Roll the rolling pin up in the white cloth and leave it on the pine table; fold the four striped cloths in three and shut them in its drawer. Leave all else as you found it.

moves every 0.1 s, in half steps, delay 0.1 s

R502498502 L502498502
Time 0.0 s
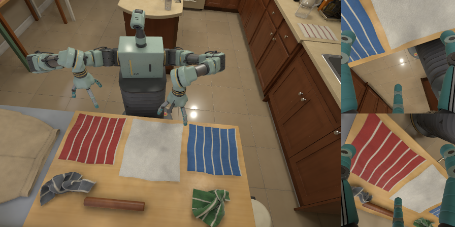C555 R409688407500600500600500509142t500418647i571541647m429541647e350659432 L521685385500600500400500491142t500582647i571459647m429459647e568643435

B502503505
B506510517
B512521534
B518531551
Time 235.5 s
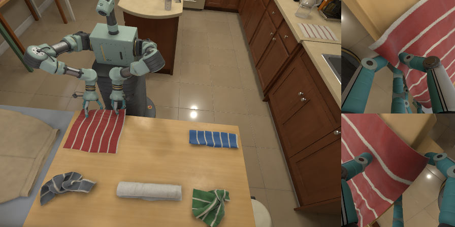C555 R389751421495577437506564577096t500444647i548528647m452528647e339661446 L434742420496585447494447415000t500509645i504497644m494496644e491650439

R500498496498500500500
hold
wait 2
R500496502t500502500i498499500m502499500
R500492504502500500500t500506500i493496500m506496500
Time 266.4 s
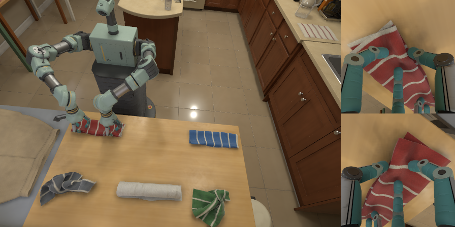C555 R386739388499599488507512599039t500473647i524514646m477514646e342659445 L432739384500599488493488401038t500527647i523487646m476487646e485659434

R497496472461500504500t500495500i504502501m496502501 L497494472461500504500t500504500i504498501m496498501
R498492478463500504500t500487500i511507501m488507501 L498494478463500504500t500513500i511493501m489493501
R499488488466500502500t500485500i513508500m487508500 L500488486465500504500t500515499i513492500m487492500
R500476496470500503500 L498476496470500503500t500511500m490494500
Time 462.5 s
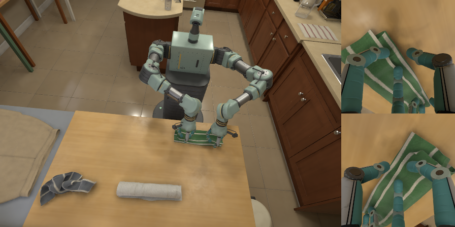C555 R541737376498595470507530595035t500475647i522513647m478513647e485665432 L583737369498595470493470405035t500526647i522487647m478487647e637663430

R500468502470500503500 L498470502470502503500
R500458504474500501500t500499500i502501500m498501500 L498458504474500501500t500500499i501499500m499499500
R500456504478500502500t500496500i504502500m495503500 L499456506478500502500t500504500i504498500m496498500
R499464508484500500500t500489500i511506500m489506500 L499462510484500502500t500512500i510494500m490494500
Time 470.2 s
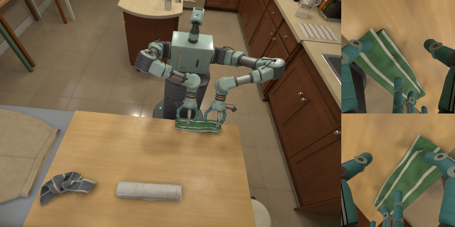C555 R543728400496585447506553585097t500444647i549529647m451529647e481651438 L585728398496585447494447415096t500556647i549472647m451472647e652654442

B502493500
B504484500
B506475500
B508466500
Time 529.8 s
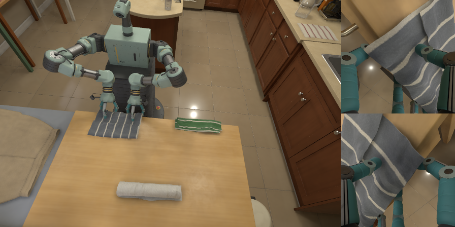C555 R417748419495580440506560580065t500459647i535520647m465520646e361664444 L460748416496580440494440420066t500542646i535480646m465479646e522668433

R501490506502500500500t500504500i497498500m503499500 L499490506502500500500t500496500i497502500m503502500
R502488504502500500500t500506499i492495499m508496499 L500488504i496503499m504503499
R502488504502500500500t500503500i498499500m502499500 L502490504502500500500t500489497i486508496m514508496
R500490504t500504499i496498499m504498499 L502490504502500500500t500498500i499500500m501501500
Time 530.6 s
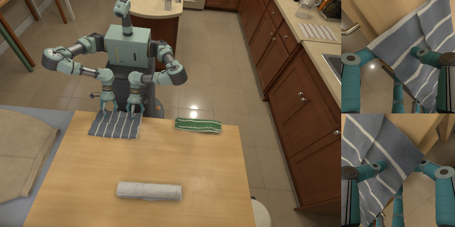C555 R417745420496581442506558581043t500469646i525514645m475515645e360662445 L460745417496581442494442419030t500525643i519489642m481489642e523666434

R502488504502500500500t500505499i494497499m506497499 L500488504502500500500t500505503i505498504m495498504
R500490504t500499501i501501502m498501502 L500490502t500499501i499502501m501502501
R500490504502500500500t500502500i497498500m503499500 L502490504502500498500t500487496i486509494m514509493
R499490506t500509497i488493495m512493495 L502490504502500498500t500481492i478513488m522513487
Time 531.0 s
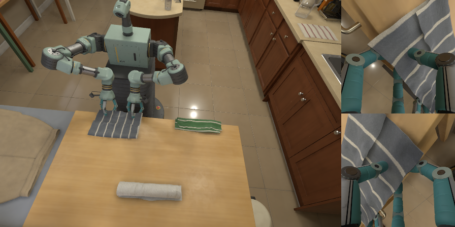C555 R417744420495582443506557582036t500472645i522513645m478513645e360661445 L460744417496582443494443418031t500526645i519489644m481489644e523665434

R499488506502500498500t500503501i497498501m502499501 L500488504502500500500t500484493i481511489m519511489
R500488504502500498500t500501502m501500502 L500490504t500489495i487508492m513508493
R500488502t500499502i501501503m498501503 L500488502502500500500t500491497i490505495m511506495
R500490502502500500500t500503501m502499501 L500488502t500487494i486508491m515508491
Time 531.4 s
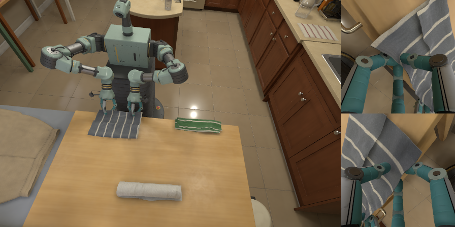C555 R417743421496583444506556582029t500476646i518510646m481511646e358660446 L460743418496583444494444417001t500513641i505497639m495497639e524664435

R500490500502500500500t500505500i496498500m504498500 L500488500502500500500t500485493i484508489m516509489
R500492500t500505500i497498500m504498500 L500492500502500500500t500483491i483509488m518510488
R500492500502500500500t500505500i496497500m504498500 L500494500502500500500t500483491i482510488m519511488
R500496500502500500500t500505500i496498500m504498500 L500496500t500482491i481510487m520511487
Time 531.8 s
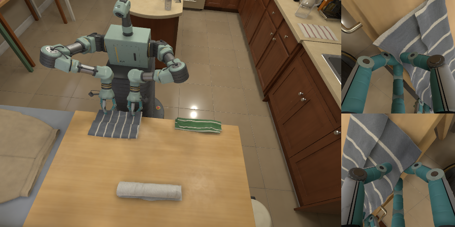C555 R417741421496583445506555583020t500481647i515509646m484509646e358659446 L460741418496583445494445417000t500512643i505498640m495497640e525663435

R500498500502500500500t500505500i496497500m504497500 L500498500502500498500t500482490i481510486m520512486
R500500500502500500500t500505500i496498500m504497500 Lt500481489i480511485m521513484
R500500502t500505500i496497500m504497500 L500500502502500500500t500481488i480511484
R500500504502500500500t500505500i496497500m504498500 L500500504502500500500m522513483
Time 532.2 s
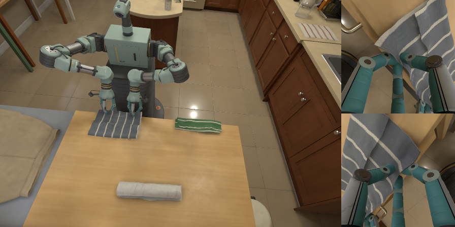C555 R417741420496584446506555584011t500486647i511506647m488507647e358659446 L460741417496584446494446416000t500511644i505498642m495496642e525663435

Rt500505500i495497500m505498500 Li479511483
R500498504502500500500t500505500i495497500m505498500 L500498504502500500500
Rt500506500i494497500m505497500 L500498504
Rt500507499i493496499m506496499
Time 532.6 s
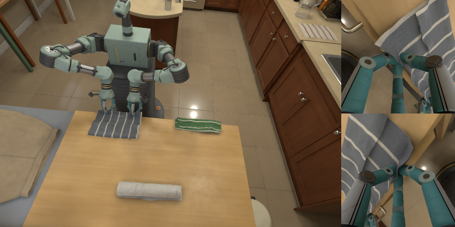C555 R417742421496584447506554584002t500491648i508505648m492505648e358660446 L460742418496585447494447416000t500511644i505498642m495496642e525664435

Rt500503498i496498498m507496498
Rt500508496i491495495m507495496
Rt500518490i479488485m520488486
Rt500527483i469482474m529483475
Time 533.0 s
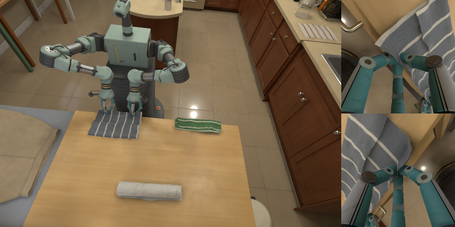C555 R417742421496585447506553584001t500491648i507504649m493504649e358660447 L460742418496585447494447416000t500511644i505498642m495496642e525664435

Rt500531480i465479468m533480469
Rt500530480m533480470
hold
hold
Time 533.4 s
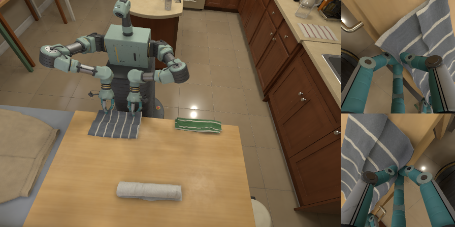C555 R417742421496585447506553584000t500492648i507505649m495505647e358660447 L460742418496585447494447416000t500511644i505498642m495496642e525664435

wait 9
R500494500502500498500 L500492500502500500500
R500486498506500499500 L498486496504500498500
R499478492508500499500 L499476492508500499500
R499470490512500499500 L499470488512500499500
R499466488514500500500 L499466488514500500500
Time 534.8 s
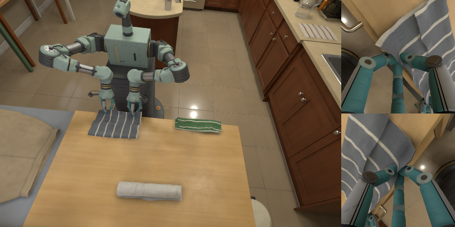C555 R417740420496586449506551586000t500492648i507505649m495505647e356659447 L460740417496586449493449415000t500511644i505498642m495496642e526663435

R499464488514500498500 L500464486514500500500
R499468488512500497500 L499468490512500499500
R499474492510500499500 L497474492510500499500
R500482496506500499500 L498482496
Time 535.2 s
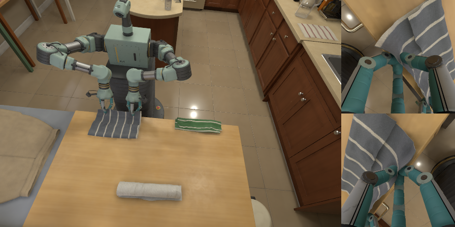C555 R417736418497589455507545589000t500492648i507505649m495505647e354657449 L460735415497589455493455411000t500511644i505498642m495496642e528661437

hold
Lt500480488
hold
hold
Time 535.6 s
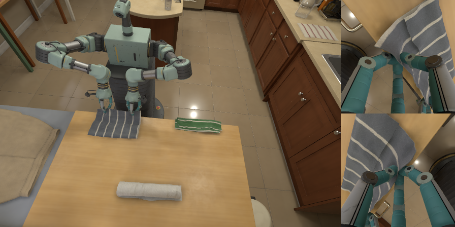C555 R417734417497591458507542590000t500492648i507505649m495505647e353656450 L460734414497591458493458410000t500511644i505498642m495496642e529660438

R499490494506500501500e502494502 L499490492506500499500
R498482484514500500500e500492504 L498484482514500498500m522514482e500492502
R496472467524500499500 L498474468525500497500e496490502
R495468455534500498500 L497468455532500498500e490492499
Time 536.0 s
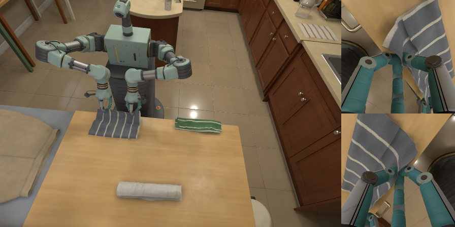C555 R417732415497593463507537593000t500492648i507505649m496505647e353655450 L460732412498593463493463407000t500511644i504499641m495496642e529659438

R496468447539500496500 L496468447538500498500e481496494
R496474443543500497500 L494472443542500499500
R496482443543500495500 L494482443543500497500
R497490441543500495500 L494492443543500497500
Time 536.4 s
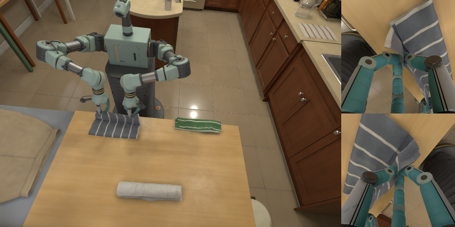C555 R416728407498599484507516598000t500492648i507505649m496505647e356655449 L459728404499599484493484402000t500511644i504499641m495496642e525658437

R495500439541500495500 L495502441543500497500
R495508437541500497500 L495508441541500497500
R495514439541500497500 L495512441541500497500
R494520443539500496500 L496518445538500498500
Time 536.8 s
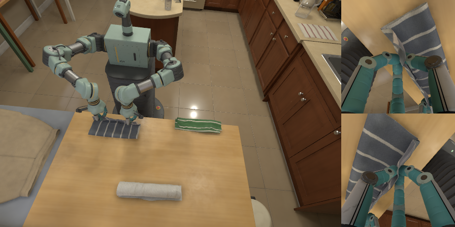C555 R415729398500600507508493599000t500492648i506505649m496505647e366660443 L458729395501600508493508401000t500511644i504499641m495496642e514661433

R496526449533500496500 L495526451532500500500
R497532455527500497500 L497534457526500499500
R498534468518500498500 L498534468518500498500
R498530478512500499500 L498530478512500499500
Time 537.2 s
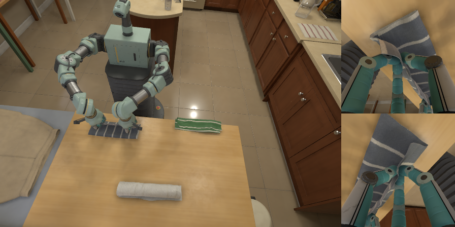C555 R415734390502597524508476597000t500492648i506505649m496505647e380668438 L458734388502597524493524403000t500511644i504499641m495496642e500668429

R499520490 L499520490
Rm530480471
hold
R500498504500500500500 L502498502500502498500
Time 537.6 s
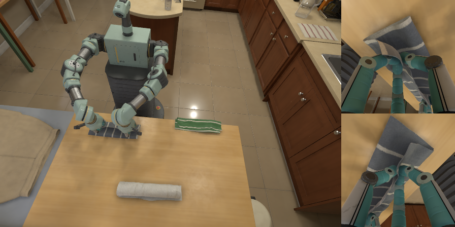C555 R415737389502596527508473596000t500492648i506505649m496505647e383671437 L458737386502596527493527404000t500511644i504499641m495496642e497671429

hold
hold
L500498504500500500500
hold
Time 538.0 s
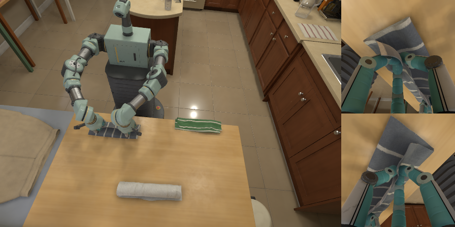C555 R415737389502596527507473596000t500492648i506505649m496505647e384672437 L458737386502596527493527404000t500511644i504499641m495496642e496671429

hold
hold
R499498506
R499498508
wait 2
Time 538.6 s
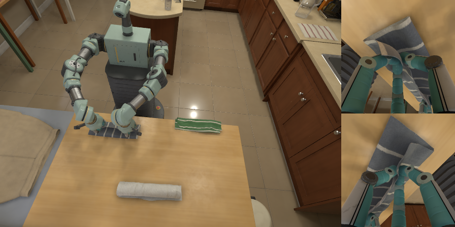C555 R415737389502596527507473596000t500492648i506505649m496505647e383671437 L458737386502596527493527404000t500511644i504499641m495496642e496671429

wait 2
Rt500526483i469481473m527482476 Lt500483489i482508487m519512485
Rt500509492i486491487m510491489 Lt500494496i495501497m506505495
Rt500490497i507503496m490503498 Lt500508501i511492504m490495503
Rt500483499i515508498m482507500 Lt500513502i517488505m484492504
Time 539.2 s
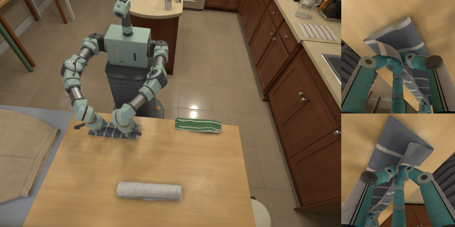C555 R415737389502596527507473596000t500491647i507504648m496505646e383671437 L458737386502596527493527404000t500512645i505499641m495496642e496671429

Rt500483500i518510500m480509502 Lt500514502i519487505m482491504
Rt500489501i512507502m487507502 Lt500508501i511493503m489494502
Rt500497501m495503501 Lm496498501
Rt500501500 Li500500501
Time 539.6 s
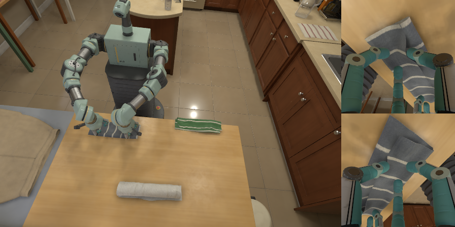C555 R415737389502596527507473596036t500474647i522513647m477513647e383671437 L458737386502596527493527404035t500525646i522487647m478487646e496671429

Rm501500500
Ri499500500
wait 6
L501498506
hold
hold
hold
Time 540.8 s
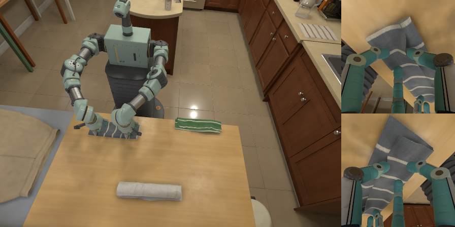C555 R415737389502596527507473596034t500475646i521513647m478513647e383671437 L458737386502596527493527404034t500525646i522487647m478488647e496671429

R498498504494500501500 L501498506494500499500
R498498504486500500500 L502498504486500500500
R498496502475500503500 L500498502474500501500
R500496500466500502500 L500496500465500504500
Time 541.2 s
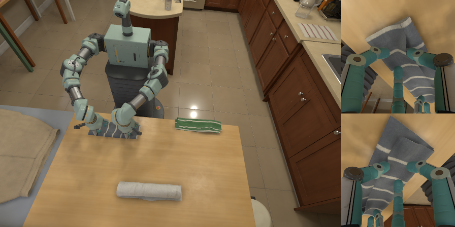C555 R414737389502597523508476597034t500475646i521513647m478513647e379670438 L458737386502597524493524403034t500525646i522487647m478488647e500670429

R500496498459500503500 L498496498459500503500
R501496494457500503500 L499496494457500505500
R501498492455500503500 L499496492457500505500
R499498488455500503500 L499498490457500505500
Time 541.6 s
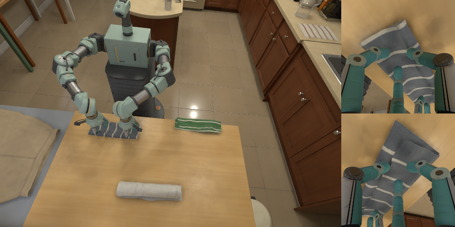C555 R414737387499600503508497600034t500475646i521513647m478513647e370665441 L458737385501600503492503400034t500525646i522487647m478488647e510667431

R500496484455500503500 L498498484457500505500
R498496480457500503500 L498496480455500505500
R498496478457500503500 L497496475455500503500
R498496478457498503500t500496500i504502500m496502500 L498496478457500503500t500504500i504498499m496498500
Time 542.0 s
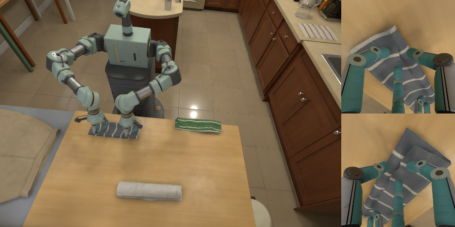C555 R414737384498598482508518598034t500475646i521513647m478513647e365664442 L457737382499598482493482402034t500525646i522487647m478488647e515666432

R500492484460498501500t500487500i511506500m489506500 L496492485461500504500t500513500i511494499m489493500
R501484492464498502500t500482500i515508500m485508500 L497486494465500504500t500517501i515491500m485491500
R500472500470500501500t500486500 L498470500469500505500t500513500i512493500
R500460504474500501500t500499500i502501500m498501500 L500460502473500503500t500501500i502499500m498499500
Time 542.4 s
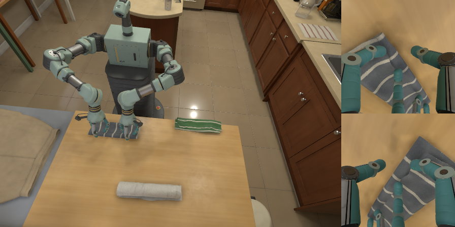C555 R414736380497591459506541591060t500461647i532519647m467519647e361662445 L457736378497591459493459409060t500539647i533481647m467481647e520664433

R499456506478500502500t500496500i505503500m495503500 L502456504478500502500t500505500i506497500m495497500
R501460508482500502500t500488500i511507500m489506500 L501460508482500502500t500513500i512493500m489493500
R504472521t500484500i514508500m486508500 L500472520488500501500t500516500i514492500m486492500
R506480533 L499480530
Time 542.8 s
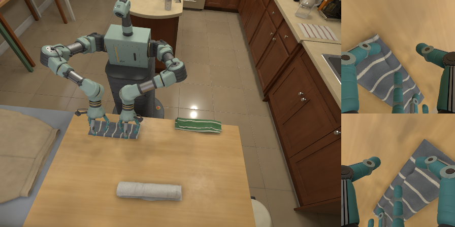C555 R414730380496586449506551586072t500455647i538522647m462522647e359658446 L457730378496586450494449414073t500545647i539478647m462478647e522662435

R508488539 L498486536
R508490539 L498492536t500501500
R505494529 L499494526
R502496516
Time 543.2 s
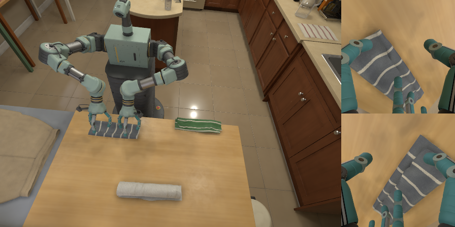C555 R415728386496585447506553585095t500444647i548528647m452528647e358655448 L457728382496585447494447416096t500556647i548472647m452472647e524659436

hold
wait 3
R500498502 L500496502
R500498500
L498496500
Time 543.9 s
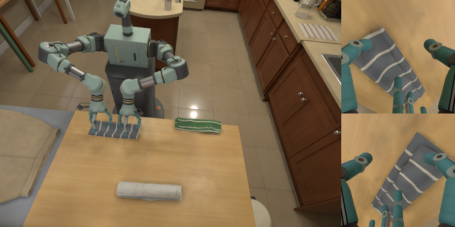C555 R415728387496585447506553585096t500444647i548528647m451528647e358655448 L457728384496585447494447415096t500556647i549472647m451472647e524659436

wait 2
L500498502
hold
R500500502 L502500502
R500508502e504504496 L502508502
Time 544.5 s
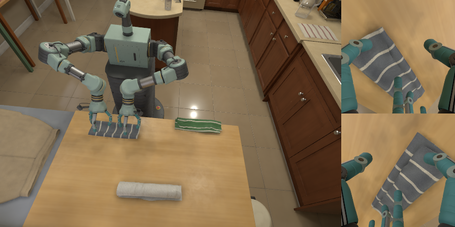C555 R415728386496585447506553585096t500444647i548528647m451528647e358655448 L457728383496585447494447415096t500556647i549472647m451472647e523659436

R500520502 L500520502
R500528504 L500530504
R502534504 L500534504
R500532502 L500532502
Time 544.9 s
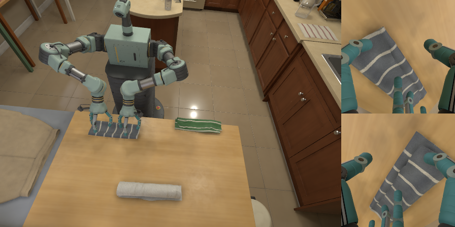C555 R415732387496585447506553585096t500444647i548528647m451528647e358657447 L457732383496585447494447415096t500556647i549472647m451472647e523661435

R500528502 L500528502
R500524502 L500524502
R500520502 L500522502
R500516502 L500516502
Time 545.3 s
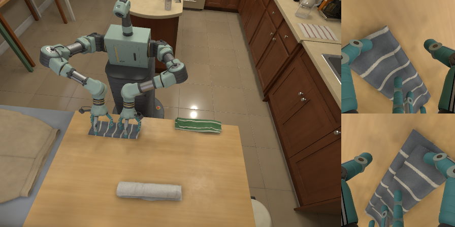C555 R415737386496585447506553585096t500444647i548528647m451528647e359660446 L457736383496585447494447415096t500556647i549472647m451472647e523664434

R500512502 L500512502e494506497
R502508504 L500506504
R501504506
R501502510 L501500510
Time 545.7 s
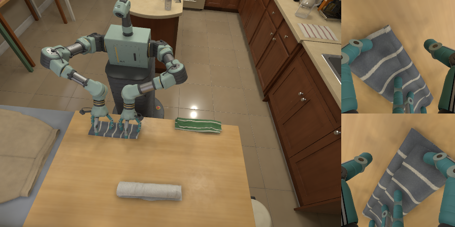C555 R415738387496585447506553585095t500444647i548527647m452527647e359661446 L457738383496585447494447416096t500556647i549473647m451472647e523665434

R501502512i500502500 L503500512
R500500516 L502500518
R502500520m500502500 L504500521
R501500524i500504500 L502500522i500498500
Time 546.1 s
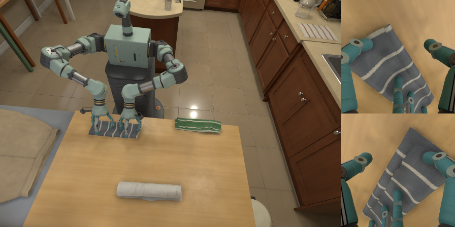C555 R415738388496585447506553585095t500444647i548526647m451526647e359661446 L457738385496585447494447415096t500556647i549474647m451473647e523664434

R501500526m500503500 L502500522i499497500
R501500526i500505500 L501500524
R501500528m500503499 L503500527m501499499
R501502528 L503500530i500497500
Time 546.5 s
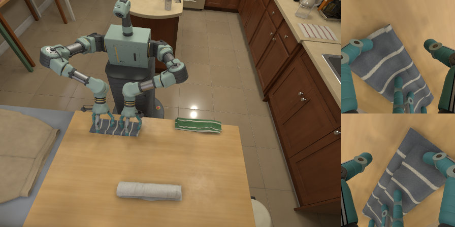C555 R416738391496585447506553585095t500444647i548527647m452527647e358660446 L457738388496585447494447416095t500556647i548473647m451473647e523664435

R501502530i501505499m499503499 L503500530i500496500
R502502532 L502500532
R502500536 L502498534m500499500
R502500538i502505500e500492502 L504500537i501496500
